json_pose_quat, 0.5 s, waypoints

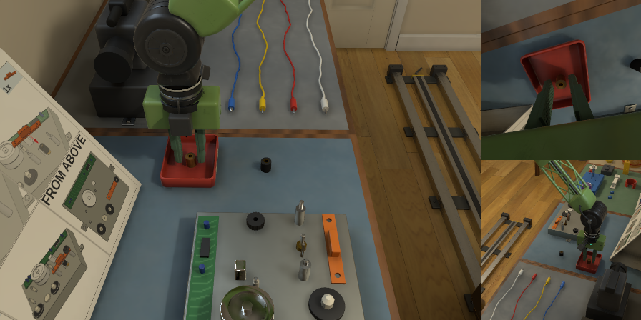R 960 -46 16, 0 0 -100, -100 0 0, 28. Base. Camera 851 473 540, 3 -70 -71, -100 -3 -1
{"arm": {"position": [0.960, -0.046, 0.016], "rotation": [0.000, 0.707, -0.707, 0.000], "gripper": 0.028}, "base": [0.000, 0.000, 0.000]}

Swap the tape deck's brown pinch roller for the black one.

{"arm": {"position": [0.875, -0.042, 0.047], "gripper": 0.038}}
